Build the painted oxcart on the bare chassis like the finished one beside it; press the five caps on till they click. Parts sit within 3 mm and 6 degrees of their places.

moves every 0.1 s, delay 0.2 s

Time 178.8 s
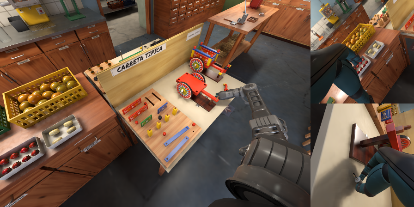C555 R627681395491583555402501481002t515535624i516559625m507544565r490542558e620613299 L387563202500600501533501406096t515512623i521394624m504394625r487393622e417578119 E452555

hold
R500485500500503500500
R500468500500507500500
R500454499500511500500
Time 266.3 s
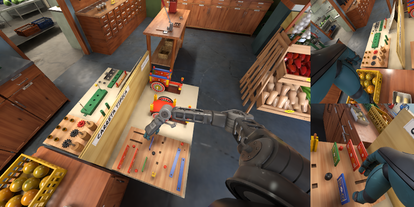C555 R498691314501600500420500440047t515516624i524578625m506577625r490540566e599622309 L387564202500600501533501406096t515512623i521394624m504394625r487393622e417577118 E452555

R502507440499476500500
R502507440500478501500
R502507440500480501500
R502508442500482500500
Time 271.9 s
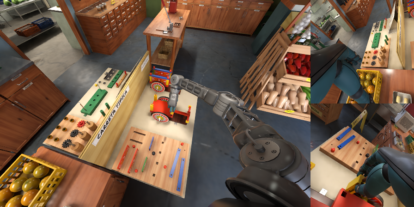C555 R536684370501600499470500405015t515532624i523562625m506562625r490543556e586610325 L387564202500600501533501406096t515512623i521394624m504394625r487393622e418577118 E452555

hold
R500500499
hold
hold
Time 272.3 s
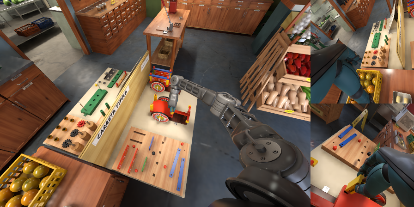C555 R537686371501600500471500404015t515532624i523562625m506562625r490543556e584610325 L387564201500600501533501406096t515512623i521394624m504394625r487393622e418577118 E452555

hold
R500503500501500501500
R501505500502499503500t501529488m499483492
R501506500
R500505500
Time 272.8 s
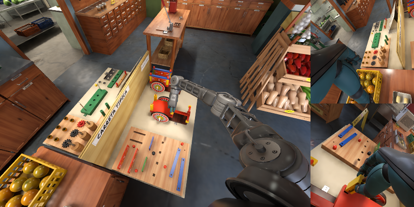C555 R537687371500600501471501404015t515532624i523562625m506562625r490543556e584611325 L387564202500600501533501406096t515512623i521394624m504394625r487393622e418577118 E452555

R499505500
R500506500
R500506500
R500506500
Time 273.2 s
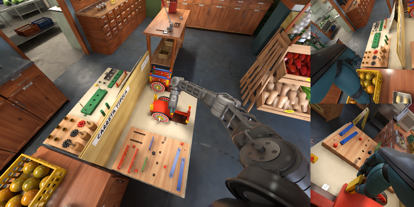C555 R537689371499600502471501404015t515532624i523562625m505562625r490543556e584611325 L387564202500600501533501406096t515512623i521394624m504394625r487393622e418577118 E452555

R500506500
R500506500
R500505500
R500505500
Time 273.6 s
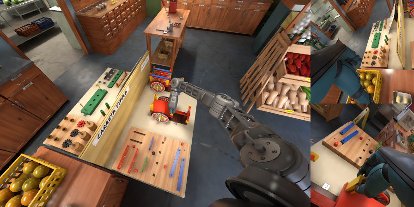C555 R537692371499600502471501404015t515532624i523562625m505562625r490543556e582612324 L387564202500600501533501406096t515512623i521394624m504394625r487393622e418577118 E452555

hold
R500500500
hold
hold
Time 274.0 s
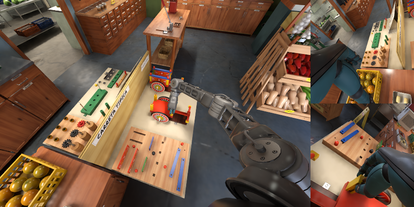C555 R537693371499600502471501404015t515532624i523562625m505562625r490543556e581613324 L387564202500600501533501406096t515512623i521394624m504394625r487393622e418577118 E452555

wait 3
Rt501522492i499489496m500487494
Rt500508498i500496499m500495498
Rt500499500i500501500m500501500
Rt500497500i500503500m500503500
Rt500496500i499505500m500505500
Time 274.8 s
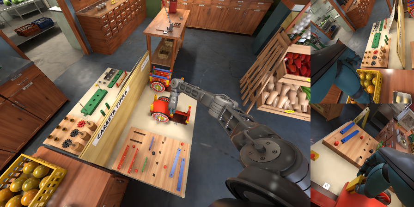C555 R537693371499600502471501404016t515530625i524562625m505562625r490543556e582613324 L387564202500600501533501406096t515512623i521394624m504394625r487393622e418577118 E452555

R500500500t500492500i500509500m500509500r500498504
Ri500507500m500507500r500499505
Rt500496500i501503500m501504500r500499505
Rm501500500r500499506
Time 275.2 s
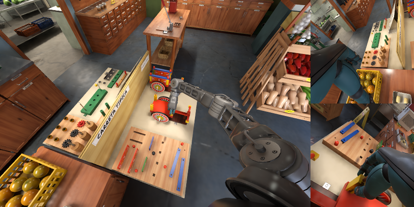C555 R537693371499600502471501404026t515526625i523567625m505567625r490543557e582613324 L387564202500600501533501406096t515512623i521394624m504394625r487393622e418577118 E452555

Rt500501500
Rr500499504
hold
R500498500
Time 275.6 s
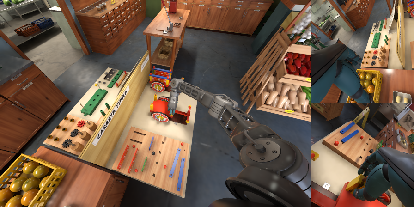C555 R537693371499600502471501404033t515522625i524571625m506571625r490541565e582613324 L387564202500600501533501406096t515512623i521394624m504394625r487393622e418577118 E452555

R500487500
R500474499500502500500
R498462495500507500500
R494458487500512500500
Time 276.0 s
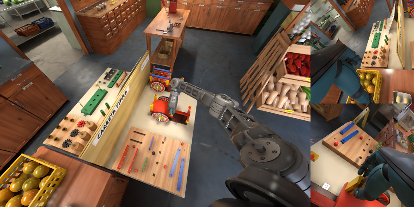C555 R537691371498600502471501404033t515523625i524571625m506571625r490540566e583612324 L387564201500600501533501406096t515512623i521394624m504394625r487393622e418577118 E452555

R484469472500516500500
R475485457499518500500
R471495449498519500500e529490490
R471498450499521500500
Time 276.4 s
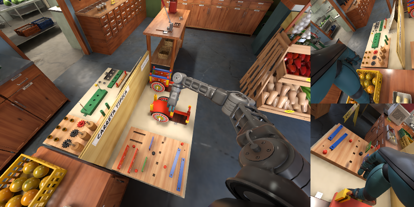C555 R532674362500600503453503412033t515523625i524571625m506571625r490540566e601606322 L387564202500600501533501406096t515512623i521394624m504394625r487393622e417577118 E452555

R470500450499522500500
R470501449499523501500
R470500450499524501500
R470500451500524501500
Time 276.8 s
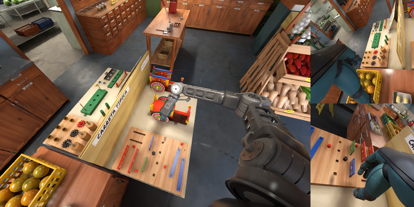C555 R521674343501600502431502427033t515523625i524571625m506571625r490540566e608602319 L387564202500600501533501406096t515512623i521394624m504394625r487393622e418577118 E452555

R470503450500524500500
R471506450499525500500
R471511451499524501500
R471517452499524501500
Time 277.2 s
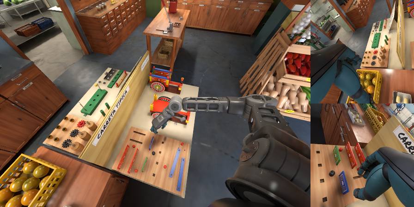C555 R508674321502600502410502456033t515523625i524571625m506571625r490540566e612602317 L387564202500600501533501406096t515512623i521394624m504394625r487393622e418577118 E452555

R473525456499523501500e487555461
R475532460500523501500
R478539464500522500500
R480543468501520500500
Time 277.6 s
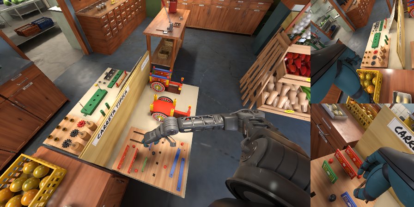C555 R495682301501600500401501490033t515523625i524571625m506571625r490540566e608620306 L387564202500600501533501406096t515512623i521394624m504394625r487393622e418577118 E452555

R483543471501517500500
R485541474501514500500
R490535483501510500500
R496527492500506500500
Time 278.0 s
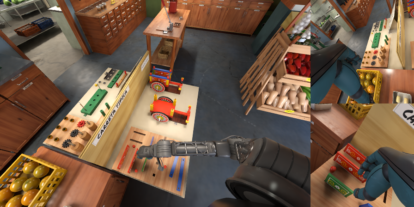C555 R486699286500600500402500520033t515523625i524571625m506571625r490540566e600639282 L387564201500600501533501406096t515512623i521394624m504394625r487393622e418577118 E452555

R500515499500503500500
hold
hold
hold
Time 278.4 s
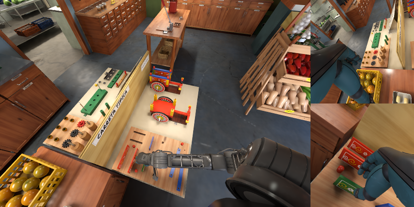C555 R484711281500600500405500530033t515523625i524571625m506571625r490540566e595644271 L387564202500600501533501406096t515512623i521394624m504394625r487393622e418577118 E452555

hold
R501504500500500498500t500506500i500495500m500495500
R502508500500500497500
R501511500i500495500m500495500
R500512500t500505500i500495500m500495500
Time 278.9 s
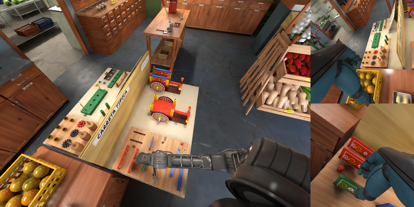C555 R484712281502600500405502530028t515526625i524568625m506568625r490540566e595644271 L387564202500600501533501406096t515512623i521394624m504394625r487393622e418577118 E452555

R500510500t500505500i500495500m500495500
R500507500i500495500m500495500
R500505500t500505500i500495500m500495500
Rt500505500i500495500m500495500
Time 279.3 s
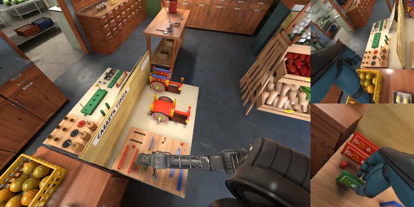C555 R484716281503600500405503530017t515531625i524563625m506563625r490540566e594644270 L387564202500600501533501406096t515512623i521394624m504394625r487393622e418577118 E452555

Rt500505500i500495500m500495500
Rt500505500i500495500m500495500
Rt500505500i500495500m500495500
Rt500504498i499498499m500498499
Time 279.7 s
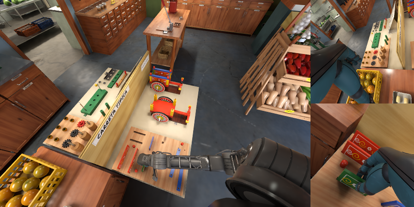C555 R484717281503600500405503530005t515537625i524557625m506557625r490540566e594645270 L387564202500600501533501406096t515512623i521394624m504394625r487393622e418577118 E452555

Rt501512496i498496498m499496497r500500498
Rt502518492i498493496m499493495r500500497
R500498500t502520492i498491496m499491495
R500486501r500500497
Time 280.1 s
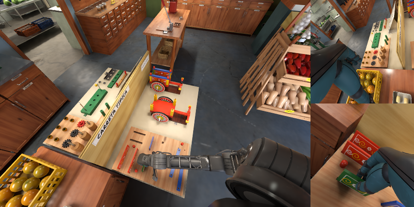C555 R484717281503600500405503530002t515538625i524555625m506555625r490540565e594645270 L387564202500600501533501406096t515512623i521394624m504394625r487393622e418577118 E452555

R500472505t502518493r500500497
R502462518
R504456531r500500497
R505454538
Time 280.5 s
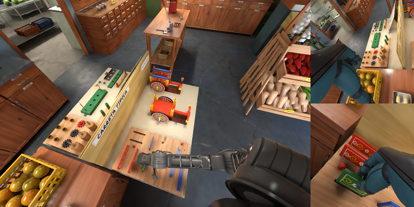C555 R484711282503600500405503530001t515539624i524555625m506555625r490540561e595644271 L387564201500600501533501406096t515512623i521394624m504394625r487393622e418577118 E452555

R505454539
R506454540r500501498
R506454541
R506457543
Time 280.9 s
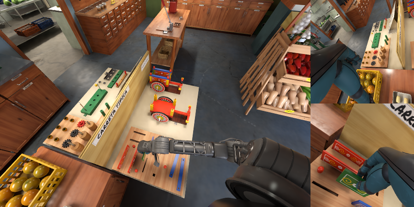C555 R487689299503600500405502530001t515539624i524555625m506555625r490540559e599637287 L387564202500600501533501406096t515512623i521394624m504394625r487393622e418577118 E452555

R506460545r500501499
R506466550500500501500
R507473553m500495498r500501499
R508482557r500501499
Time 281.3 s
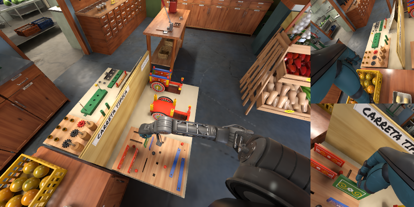C555 R489671318502600500405502530000t515545622i523552624m506551623r490542557e601629300 L387564202500600501533501406096t515512623i521394624m504394625r487393622e418577118 E452555

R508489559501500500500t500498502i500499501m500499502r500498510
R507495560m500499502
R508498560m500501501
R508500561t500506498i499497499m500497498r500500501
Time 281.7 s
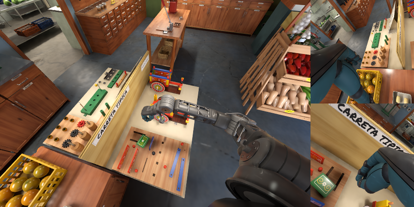C555 R492664340502600500405502530000t515544623i523553625m506551624r490542558e600623307 L387564202500600501533501406096t515512623i521394624m504394625r487393622e418577118 E452555

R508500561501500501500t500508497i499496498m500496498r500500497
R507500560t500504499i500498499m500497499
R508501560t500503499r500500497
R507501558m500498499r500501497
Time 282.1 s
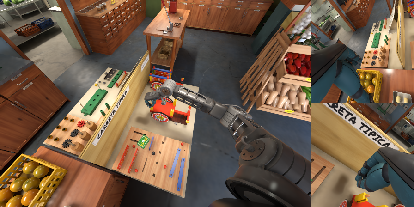C555 R496663370501600501405501530000t515543624i523552625m506551625r490540564e593619316 L387564202500600501533501406096t515512623i521394624m504394625r487393622e418577118 E452555

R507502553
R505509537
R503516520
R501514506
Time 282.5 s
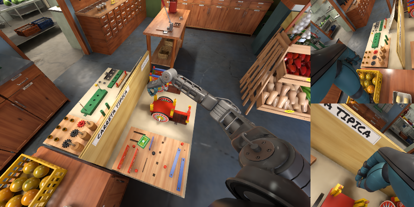C555 R499664391501600501405501530000t516543624i524552625m506550625r490541561e583617321 L387564202500600501533501406096t515512623i521394624m504394625r487393622e418577118 E452555

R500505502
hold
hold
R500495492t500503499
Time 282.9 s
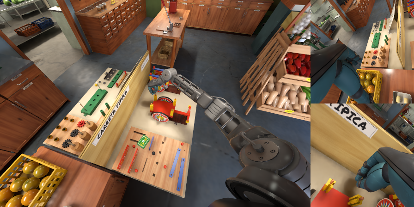C555 R500668397501600501405501530000t516543624i524552625m507550625r490541560e579617322 L387564202500600501533501406096t515512623i521394624m504394625r487393622e418577118 E452555

R500492483t500498500i500503500m500503500r500500501
R499503470500500501500t499488501i501511501m500513501r500499504
R498518458t499482500i500514500m500518500r500499505
R498526451t499484500i500514500m500516500r500499504
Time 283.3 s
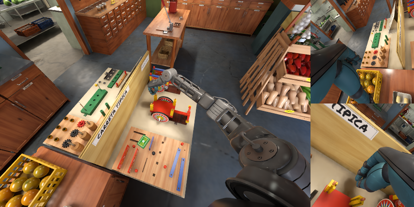C555 R499666392501600501405500530000t516542624i524554625m507552625r490541561e584618320 L387564202500600501533501406096t515512623i521394624m504394625r487393622e418577118 E452555

R498526450499501500500
R497526450t500496500r500500501
R497527449
R497527450
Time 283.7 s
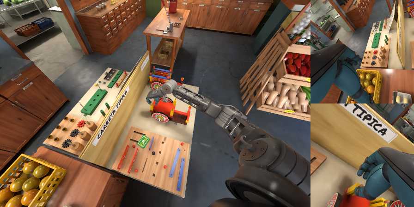C555 R498676374500600501405500531028t515525624i524568625m507569625r490540566e593622313 L387564202500600501533501406096t515512623i521394624m504394625r487393622e418577118 E452555

R498527450
R497526450
R497527449
R497527449e506517470
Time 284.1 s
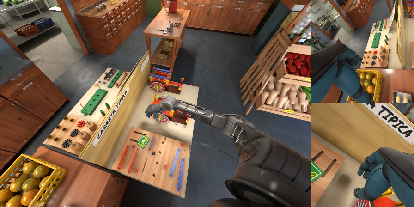C555 R497687352500600501405500531031t515524624i524569625m507570625r490540566e599627304 L387564202500600501533501406096t515512623i521394624m504394625r487393622e418577118 E452555

R498526450
R497526453
R497525458
R498524472499500501500
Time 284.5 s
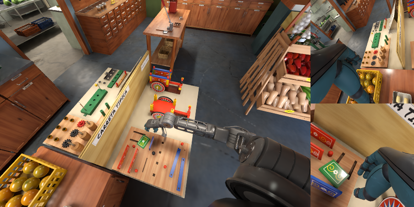C555 R496699329500600501405500531031t515524624i524569625m507570625r490540566e602634292 L387564202500600501533501406096t515512623i521394624m504394625r487393622e418577118 E452555

R499522487
R500513497500500500500
R500504499
hold
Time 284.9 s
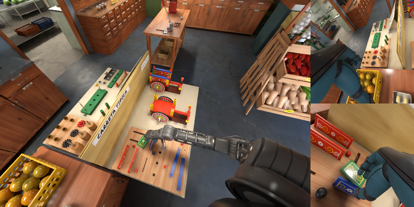C555 R495709317499600500405500531031t515524624i524569625m507570625r490540566e601638283 L387564202500600501533501406096t515512623i521394624m504394625r487393622e418577118 E452555

hold
R501504501t500506500i500496500m500495500
R503508502500499500500
R502510501t500506500i500495500m500495500
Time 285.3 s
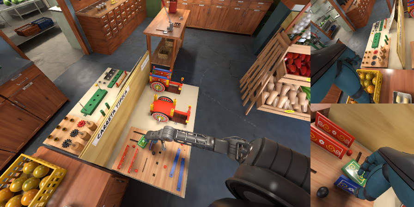C555 R495711316500600500405500531031t515524624i524569625m507570625r490540566e601638283 L387564202500600501533501406096t515512623i521394624m504394625r487393622e418577118 E452555

R501511500t500505500i500495500m500495500
R499510499t500504500i500495500m500495500
R500508500t500504500i500495500m500495500
R500505500t500505500i500495500m500495500
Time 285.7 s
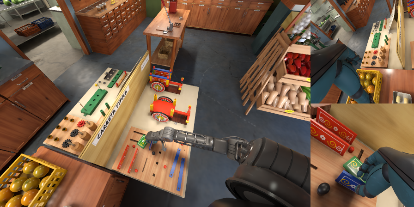C555 R496715317500600500405500530017t515531625i524563625m507563625r490540566e600638283 L387564202500600501533501406096t515512623i521394624m504394625r487393622e418577118 E452555

R500502500i500495500m500495500
Rt500505500i500495500m500495500
Rt500505500i499495500m500495500
Rt500501500i499495500m500495500
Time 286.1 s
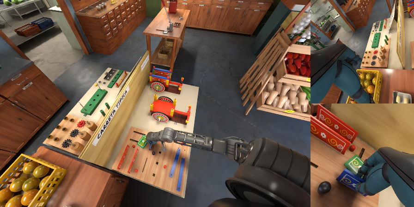C555 R496717317500600500405500530006t515536625i524557625m507557625r490540566e600639283 L387564202500600501533501406096t515512623i521394624m504394625r487393622e418577118 E452555

R500501500t500505498i499498499m499498499
Rt501512496i499496498m499496497r500500498
Rt502520493i498494497m499494496r500500497
R500498500t502520492i498492496m500492495
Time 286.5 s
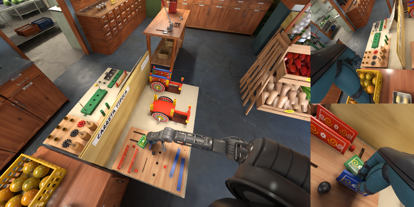C555 R496717317500600500405500530003t515537625i524554626m506554626r490540566e600639283 L387564202500600501533501406096t515512623i521394624m504394625r487393622e418577118 E452555

R501485501i498491497m499491496r500500497
R503471505t502518493r500500497
R511462517i498490496
R520458529r500500497
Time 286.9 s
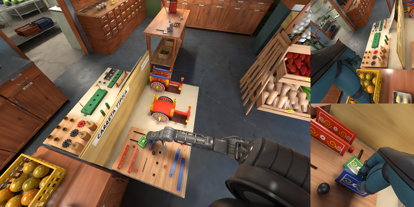C555 R496713317500600500405500530001t515539624i523555626m506555625r490540562e600638283 L387564201500600501533501406096t515512623i521394624m504394625r487393622e418577118 E452555

R524456536
R525457537500500499500m500491495r500501497e522469525
R525457538
R525457538
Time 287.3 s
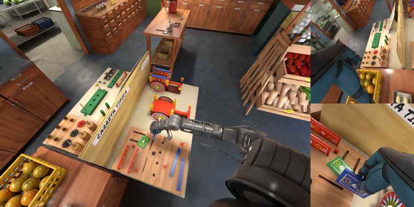C555 R506692332500600500405500530001t515539624i523555625m505555625r490540559e612625295 L387564202500600501533501406096t515512623i521394624m504394625r487393622e418577118 E452555

R526458539r500501499
R526460539
R528463541e514468512
R529468544t501517493r500501499
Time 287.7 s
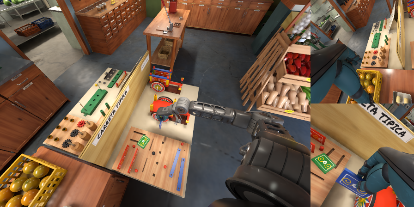C555 R517674348500600500405500530001t515539624i523555625m506555625r490542557e620609304 L387564202500600501533501406096t515512623i521394624m504394625r487393622e418577118 E452555

R532479547
R533488550
R533496549501501500500
R530500546
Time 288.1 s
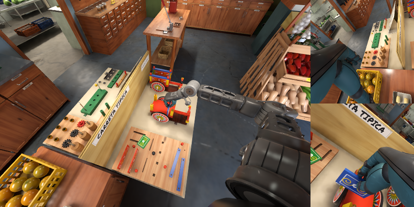C555 R531664369500600500405500530001t514539624i523555625m506555625r490543556e622601307 L387564202500600501533501406096t515512623i521394624m504394625r487393622e418577118 E452555

R521509532
R511516517
R504514506
hold
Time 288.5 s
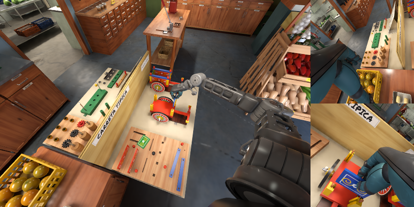C555 R540667383500600501405500531001t514539624i523555625m506555625r490543556e619603310 L387564202500600501533501406096t515512623i521394624m504394625r487393622e418577118 E452555

hold
hold
R501500500500498503500
R502500500500497505500
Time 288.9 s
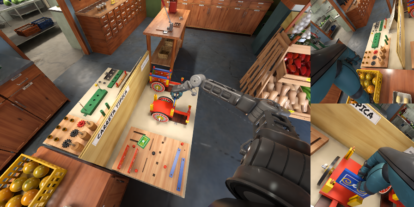C555 R540668384500600501405500531001t514539624i523555625m506555625r490543556e619603310 L387564202500600501533501406096t515512623i521394624m504394625r487393622e418577118 E452555

R501503500
R500506500
R500509500
R500512500
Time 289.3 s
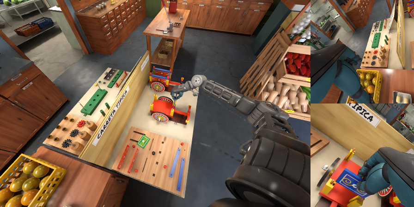C555 R541669384496600501404496528001t514539624i523555625m506555625r490543556e619605308 L387564202500600501533501406096t515512623i521394624m504394625r487393622e418577118 E452555

R500512500
R500510500
R500509500
R500507500
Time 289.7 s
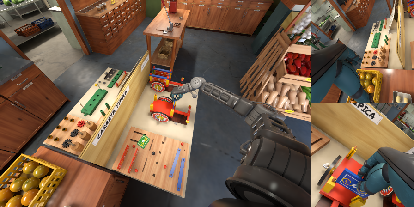C555 R541674384496600501404496528001t514539624i523555625m506555625r490543556e617608308 L387564202500600501533501406096t515512623i521394624m504394625r487393622e418577118 E452555

R500506500
R500506500
hold
R500501500500500501500
